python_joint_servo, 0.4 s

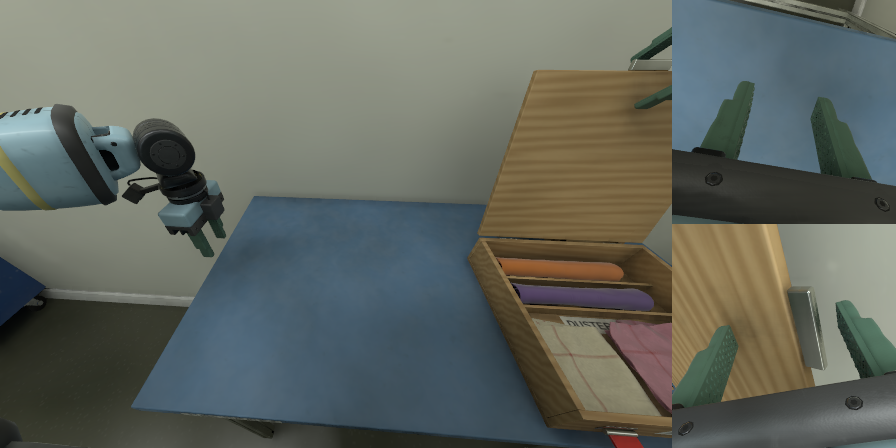R joints 142 47 -77 54 -100 81 -84, 694 -475 379, 66 0 -75, 75 0 66, 75. L joints 139 52 -111 102 101 -84 -44, 515 297 99, -1 0 -100, 100 0 -1, 44. Torso joints 379. Base. Head 5 42. Camera 208 7 448, 74 6 -67, 9 -100 0
right.servo_j([2.472, 0.828, -1.352, 0.947, -1.740, 1.418, -1.463])
right.gripper.move(0.075)
left.servo_j([2.427, 0.912, -1.931, 1.774, 1.770, -1.459, -0.759])
left.gripper.move(0.044)
torso.move(0.379)
base.move(0.000, 0.000, 0.000)
head.move(0.086, 0.732)

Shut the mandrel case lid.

right.servo_j([2.471, 0.827, -1.351, 0.946, -1.740, 1.417, -1.464])
right.gripper.move(0.070)
head.move(0.084, 0.732)
